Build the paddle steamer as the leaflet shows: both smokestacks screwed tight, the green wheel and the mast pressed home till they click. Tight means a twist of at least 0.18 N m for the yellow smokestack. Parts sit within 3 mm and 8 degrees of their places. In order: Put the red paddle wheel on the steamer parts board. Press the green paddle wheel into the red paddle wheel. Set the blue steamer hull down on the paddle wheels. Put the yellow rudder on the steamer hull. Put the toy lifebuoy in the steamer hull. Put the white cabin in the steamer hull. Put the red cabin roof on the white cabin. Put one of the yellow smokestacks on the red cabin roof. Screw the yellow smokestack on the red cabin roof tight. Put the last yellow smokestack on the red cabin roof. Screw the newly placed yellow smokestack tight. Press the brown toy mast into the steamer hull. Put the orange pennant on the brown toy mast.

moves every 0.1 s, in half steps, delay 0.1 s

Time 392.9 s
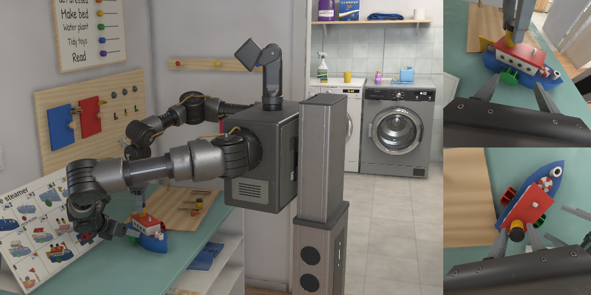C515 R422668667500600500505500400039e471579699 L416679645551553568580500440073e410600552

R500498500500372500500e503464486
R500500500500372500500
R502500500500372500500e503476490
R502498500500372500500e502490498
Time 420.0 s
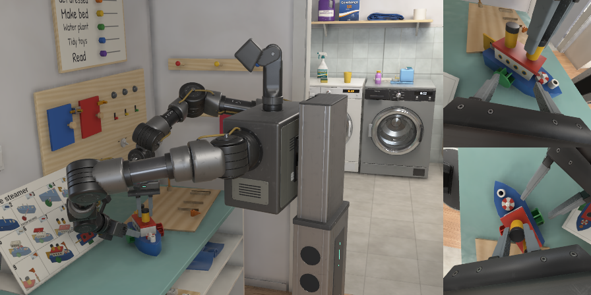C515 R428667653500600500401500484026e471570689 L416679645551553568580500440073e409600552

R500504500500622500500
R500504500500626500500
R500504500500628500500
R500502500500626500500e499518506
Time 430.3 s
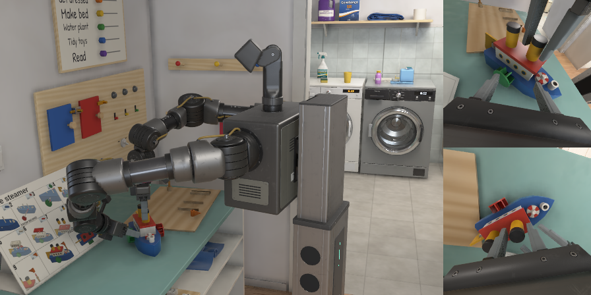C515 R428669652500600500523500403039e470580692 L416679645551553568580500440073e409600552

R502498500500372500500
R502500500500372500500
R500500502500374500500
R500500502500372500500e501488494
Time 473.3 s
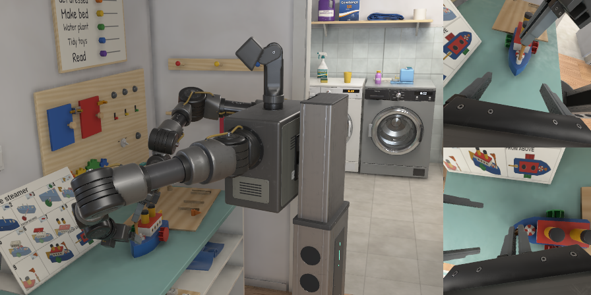C515 R422663633457590498497500600006e470574686 L417670611518562577597501476102e428593509

hold
hold
hold
R500498502
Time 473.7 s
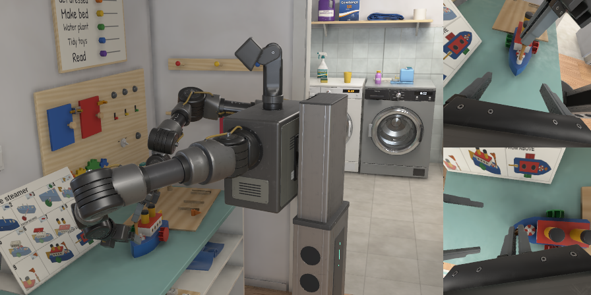C515 R422663633457590498497501600006e470574686 L417670610518561577597501476102e428593508

R500496502
hold
hold
hold
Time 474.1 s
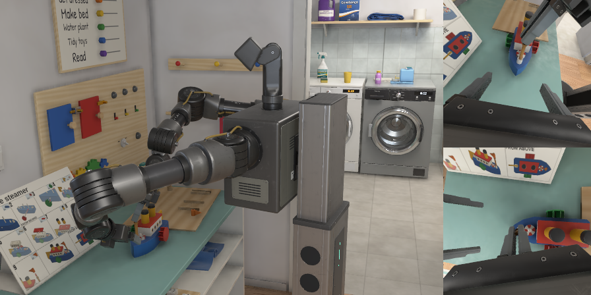C515 R422663634458591498497501600006e470573686 L417670610518561577597500476102e428593508

R500500500
R500502500500500500511
hold
hold
hold
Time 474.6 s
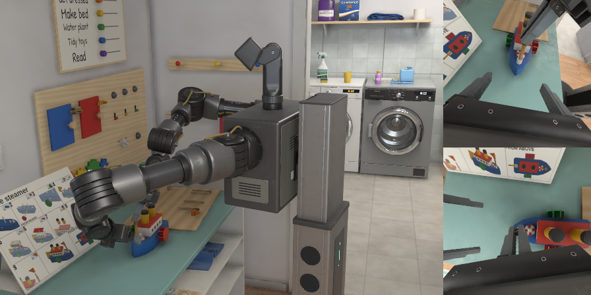C515 R422663634458591498497501600012e470574686 L417670610518561577597500476102e428593508

hold
hold
R516468500
R533440507
R549440532500502498503
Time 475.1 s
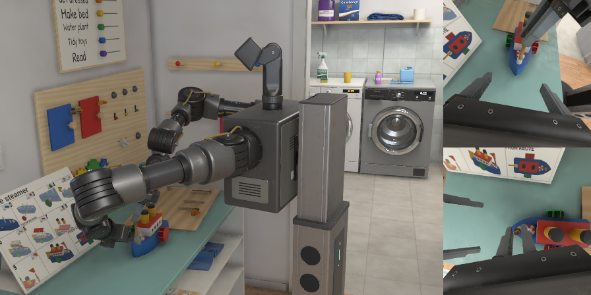C515 R422662634458591498497501600017e470572687 L417670611518561577597500476102e428593509

R558468557500502496505
R558500583499504494500
R555522595499504494503
R554536601499504492500e518514589
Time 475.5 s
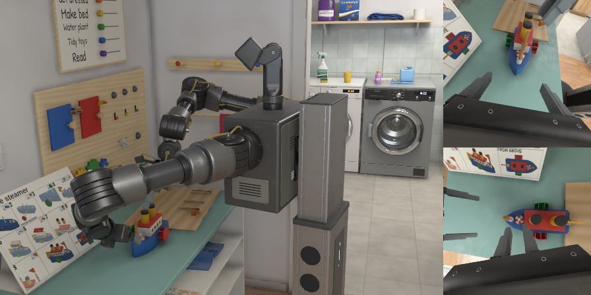C515 R432654643459591498499501600022e473565698 L417670610518561577597501476102e428593508

R554536601501504492503e525510594 L500500500
R554536601501504492500e529514592
R553536597499504492500e532522589
R553536597499504492500e539522593
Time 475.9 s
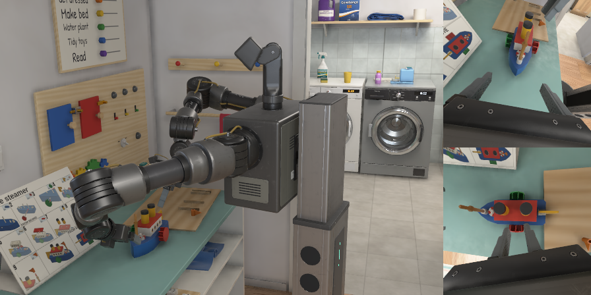C515 R441660660463593499501501600028e478568715 L417670611518561577597501476102e428593509

R553536597501502494503e545520592
R551534594501502494500
R549532590501504494500
R546530588499504494500
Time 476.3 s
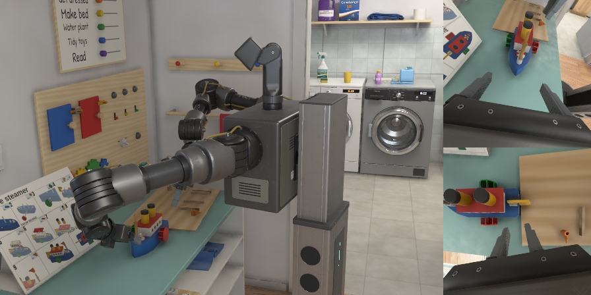C515 R453668681467594500503501600031e486572733 L417670611518562577597500476102e428593509

R548530586499504494500
R546530584499502494500
R546530582501502494503
R544528580501504494500e564516558
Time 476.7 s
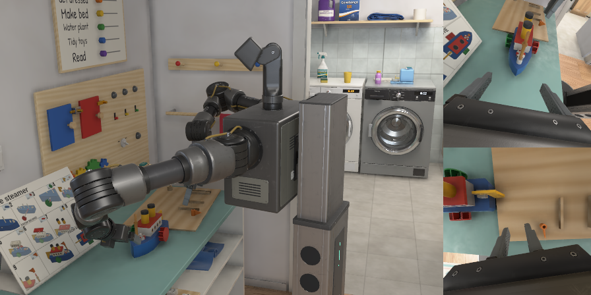C515 R461674698471596501506501600031e497578748 L417670611518561577597501476102e428593509

R539526577501504494500e563512552
R525516550
R512508523
hold
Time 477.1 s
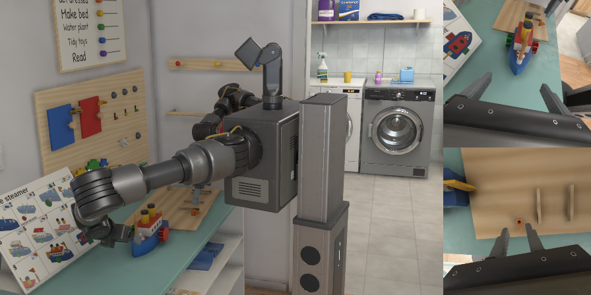C515 R468678711474597502508500600034e509581759 L417670611518561577597500476102e428593509

hold
hold
hold
hold
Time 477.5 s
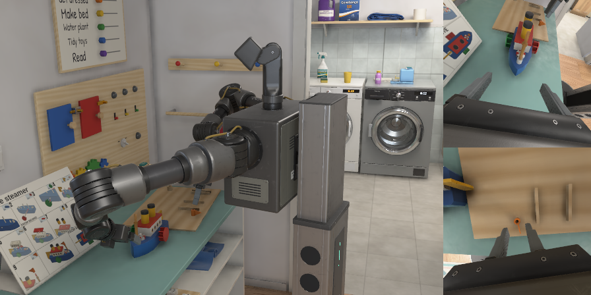C515 R469679712474597502508500600034e509581759 L417670610518561577597500476102e428593509

R494520501
R488540501500498500500
R484556501
R484554501500498502500
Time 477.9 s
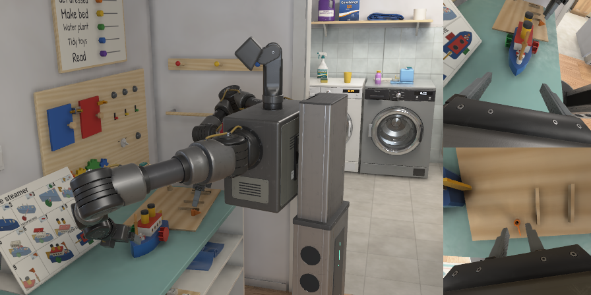C515 R468682712474597502507500600034e509584759 L417670610518561577597501476102e428593509

R488542501500498502500
R492528501
R496514500
hold
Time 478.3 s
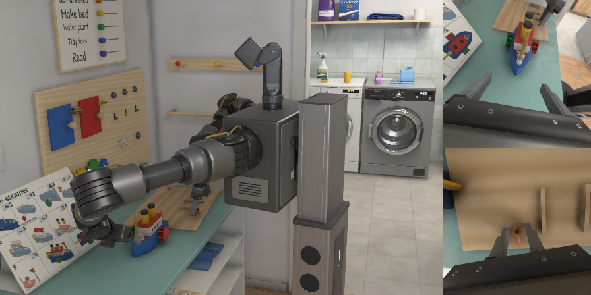C515 R465691712474597501506500600034e508591758 L417670611518562577597501476102e428593509

hold
R500498500500500500465
hold
R500500500
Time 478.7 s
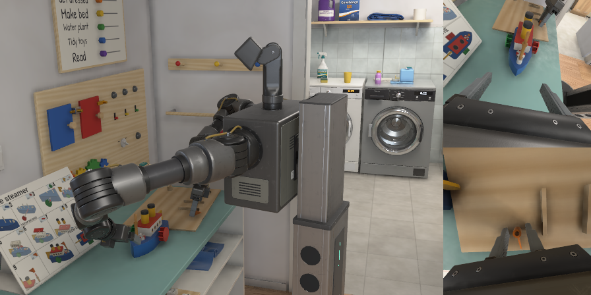C515 R465692712474596501506500600034e508592758 L417670611518562577597501476102e428593509

hold
hold
hold
R500466500
R497432494500496500500e498442498
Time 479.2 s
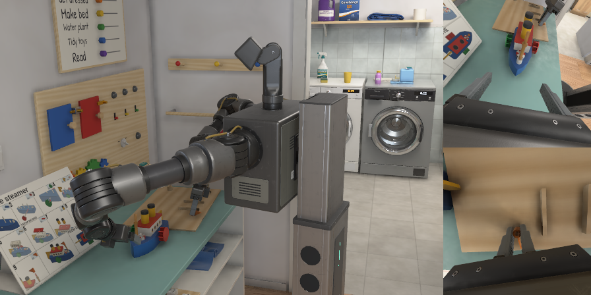C515 R465691712474596501506500600015e508592758 L417670611518561577597501476102e428593509

R486404477500484500500e491420491
R478406456500470498500e480422478
R468406441500462498500
R464410435500458500500
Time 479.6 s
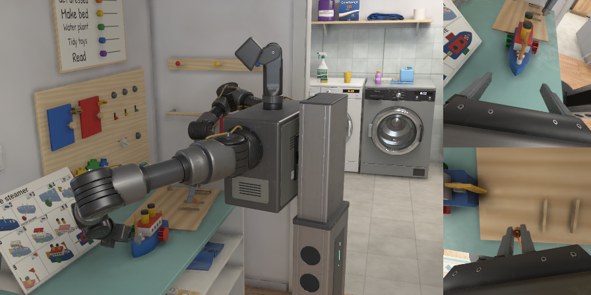C515 R462674707474597498493500600015e506579756 L417670611518562577597501476102e428593509

R461412431500456500500
R461416429500454500500
R456424420500452500500
R454438414498452500500e460454441
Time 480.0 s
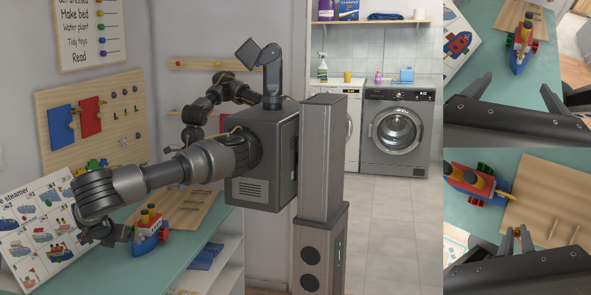C515 R456659695475597492468500595015e501567749 L417670611518562577597501476102e428593508

R449454404498450500500
R447468401498452500500
R444484397500454502500
R444494397500454502500
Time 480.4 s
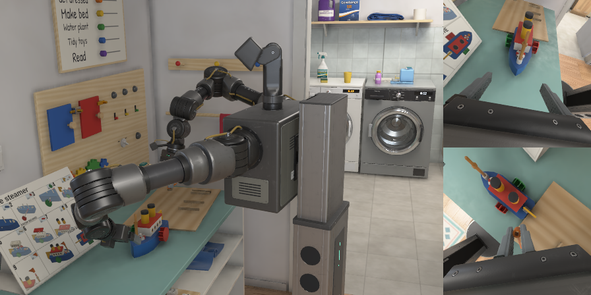C515 R447649678480597484439501579015e492560737 L417670611518561577597501476102e428593509

R444498397500454500500
R444498397498456500500
R444498397498456500500
R444500399498456502500
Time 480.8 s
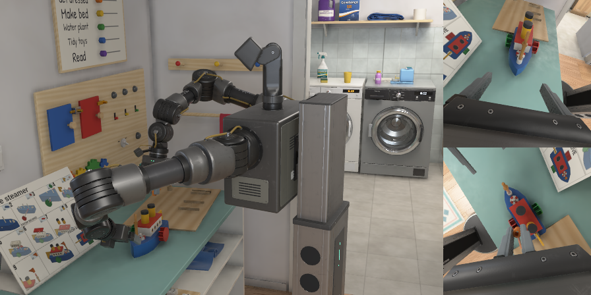C515 R434649655486596478416501554015e481561719 L417670611518562577597500476102e428593509

R446500399500456502500
R449504404500458502500
R463520429500470502500
R481536464500484502500
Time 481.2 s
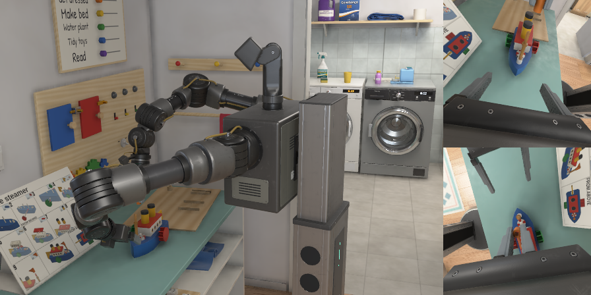C515 R425649638493596475405501531015e474563698 L417670611518562577597501476102e428593509

R493532491
R498516500
hold
R502500500
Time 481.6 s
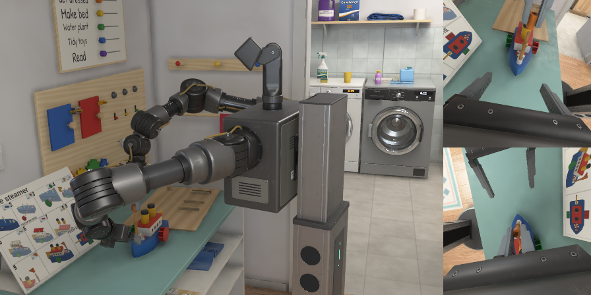C515 R423654633494596474403500524015e472567691 L417670611518562577597500476102e428593509

hold
R500500500
R502506500
R502510500500502500500
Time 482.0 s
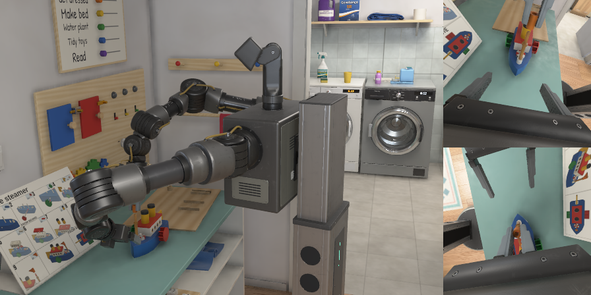C515 R423654633494596474403500524015e472567691 L417670611518561577597500476102e428593509

R502512500
R500510500
R500510500
R500510500
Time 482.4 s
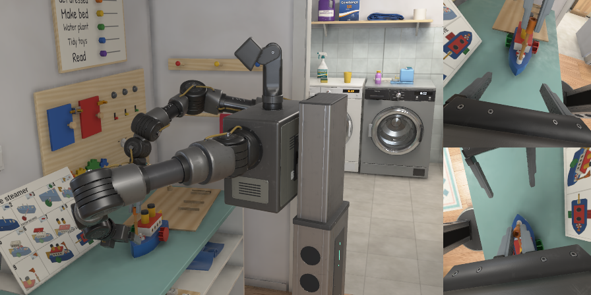C515 R423656633493596474403500525015e472568691 L417670611518561577597500476102e428593509

R500512500
R502512500
R502512500
R500510500
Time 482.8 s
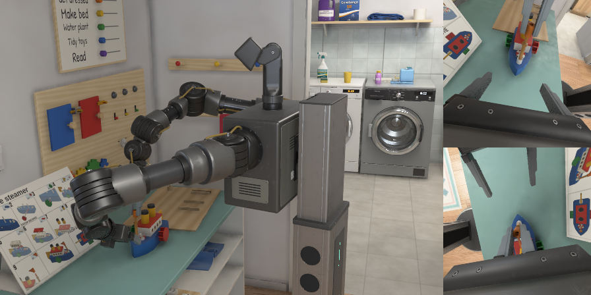C515 R423659633493596474403500525015e471570691 L417670611518561577597500476102e428593509

R500510500
R500510500
R500512500
R500512500
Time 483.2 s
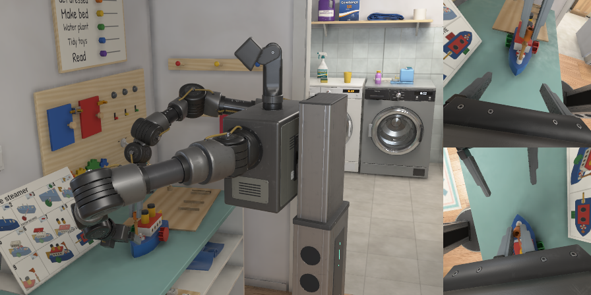C515 R423660633493596474403500525015e471571691 L417670611518561577597501476102e428593509

R500512500
R500510500
R500510500
R500508500
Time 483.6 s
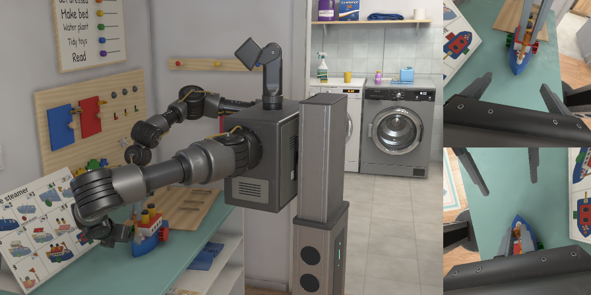C515 R423663633493596474403500525015e471573691 L417670611518561577597500476102e428593509

hold
hold
hold
R500500500
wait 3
R500502500500500500511
hold
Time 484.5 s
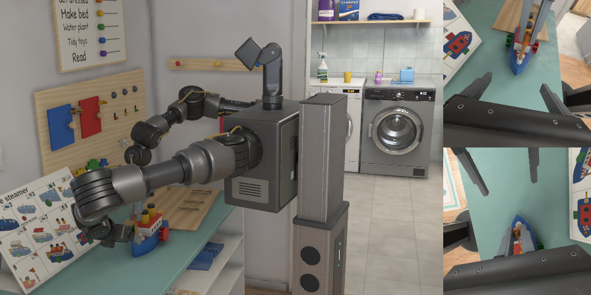C515 R423663633493596474403500525015e471573690 L417670611518561577597500476102e428593509

R502504502
hold
hold
R500500500
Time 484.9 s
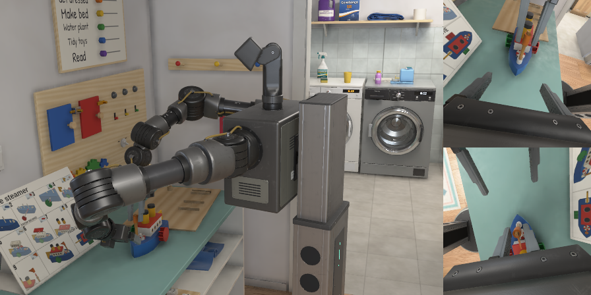C515 R423664633493596474403500525026e471574691 L417670610518561577597500476102e428593509

hold
hold
R503462510
R512426521
R533404529500500500500
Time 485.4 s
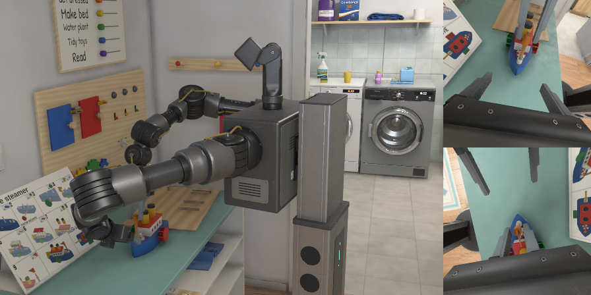C515 R423660634493596474403500525026e471572691 L417671610518561577597500476102e428593509

R559410531
R581420531
R589432530
R564458520
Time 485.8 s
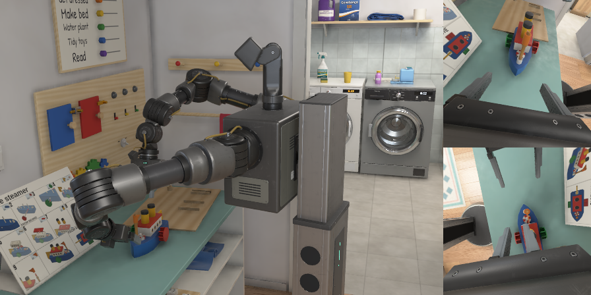C515 R435643639493596474403500525026e476559702 L417670611518561577597500476102e428593509

R529480509
hold
hold
hold
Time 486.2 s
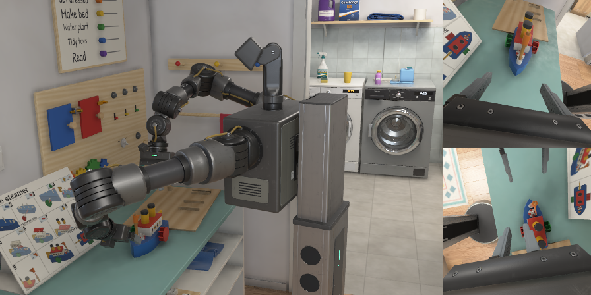C515 R440639641493596474403500525026e479554709 L417670611518561577597500476102e428593509

R476534524516500497513
R448566547529500493518
R431584557537500490500
R436576550535500491500
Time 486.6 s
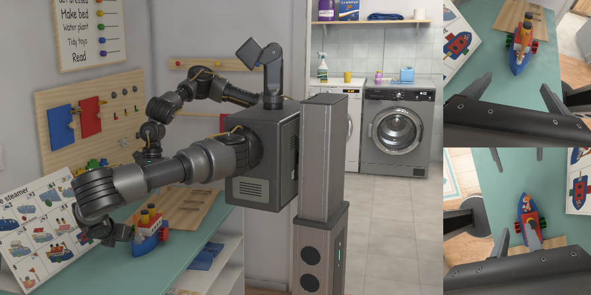C515 R434647647496599486403500525040e477556702 L417670611518562577597501476102e428593509

R459548534524500494500
R483520516
R499502506
hold
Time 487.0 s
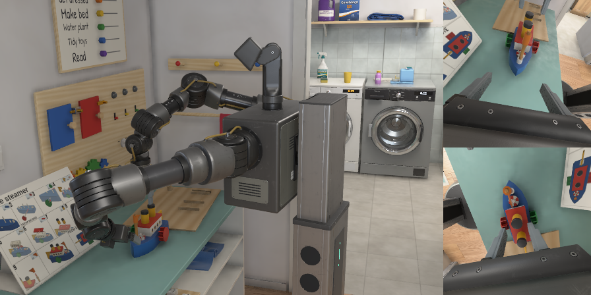C515 R427655652501600499403501525044e473562689 L417670610518561577597501476102e428593509

hold
hold
R500522500502500500500
R500544500
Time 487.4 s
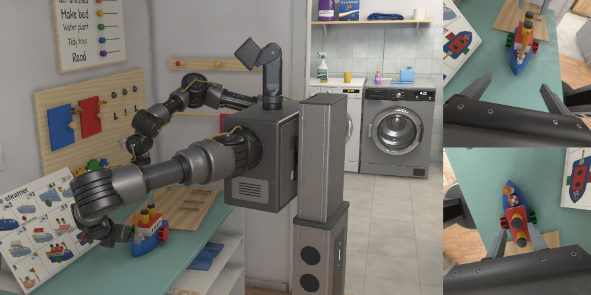C515 R427656652500600499403500525044e473562689 L417670610518561577597500476102e428593509

R500560500502498500500
R498556500
R500544498
R502530498
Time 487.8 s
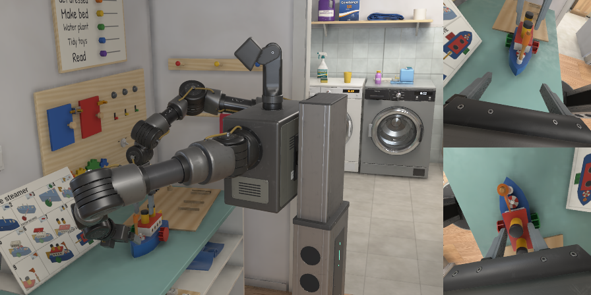C515 R427666652500600500403500524044e471568688 L417671611518562577597500476102e428593509

R502514500
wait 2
R500500500500500500460
R500500500500500500460
R500500500500500500460
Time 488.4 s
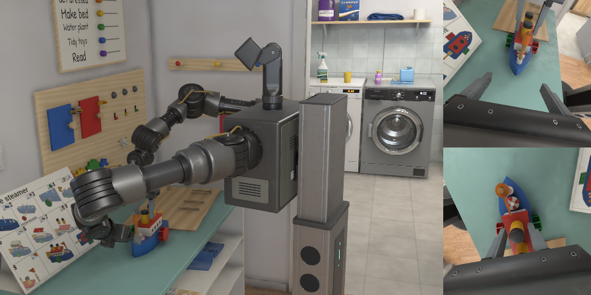C515 R427669652500600500403500524044e471571687 L417670611518561577597501476102e428593509

hold
R500500502500500502471
hold
hold
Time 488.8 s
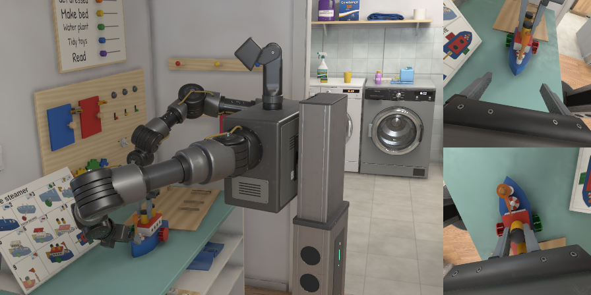C515 R427669652500600500403500524026e471571687 L417670611518561577597500476102e428593509

R500500500500500500500
R500500500
R500500500
hold
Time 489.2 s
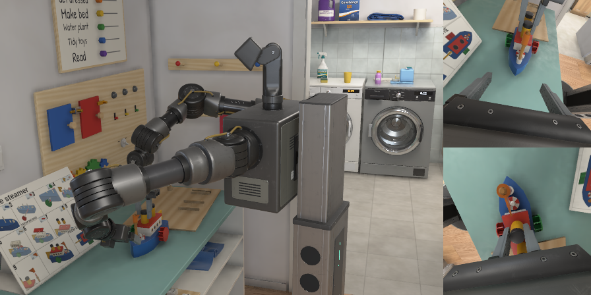C515 R427669652500600500403500524026e471571687 L417670611518561577597500476102e428593509

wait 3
R497500490
R494500478
R493500471
R491500469e498514476
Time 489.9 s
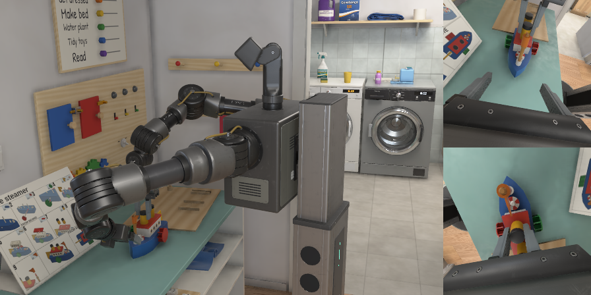C515 R427669650500600500403500524026e471571685 L417670611518562577597501476102e428593509

R489498467500500502500e494538482
R489498471e491566491
R494498476e490580499
R501500490e494578503
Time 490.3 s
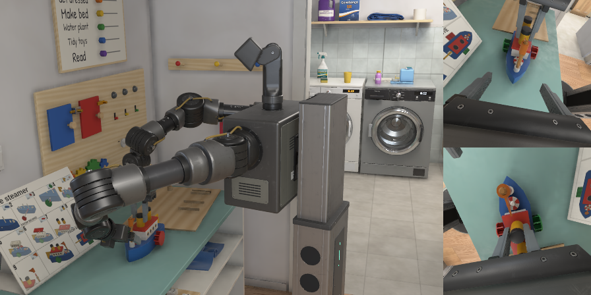C515 R425669644499600501403499524026e470578681 L417670610518561577597500476102e428593508

Re498550504
hold
hold
R500500500500500500500
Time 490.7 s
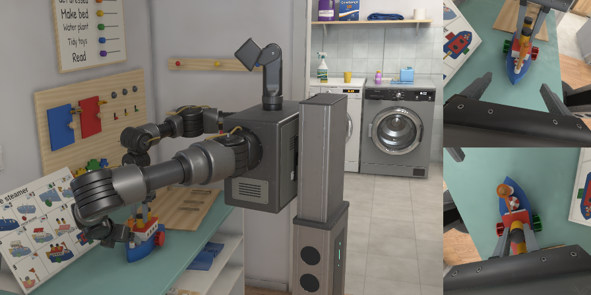C515 R425669643500600501403500524026e469588682 L417670611518562577597500476102e428593508

hold
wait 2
R502500500500500500517
hold
hold
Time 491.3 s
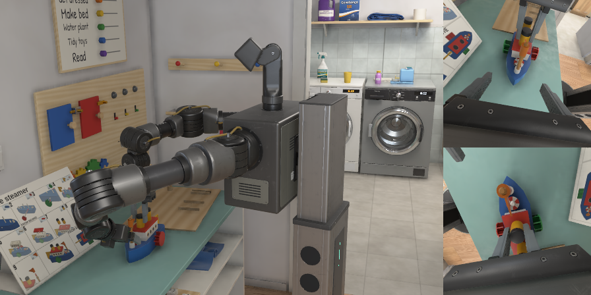C515 R425669643500600500403500524026e469588681 L417670611518561577597500476102e428593508

hold
R500498500
hold
hold
R500500500
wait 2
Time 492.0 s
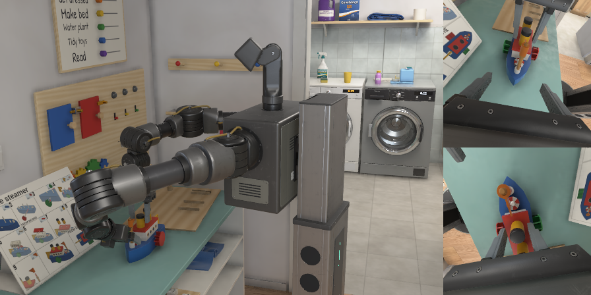C515 R425669643500600500403500524043e469588681 L417670611518561577597500476102e428593508

R503470508e499470514
R505442516e503438528
R518420520e508414537
R534422519e514410543
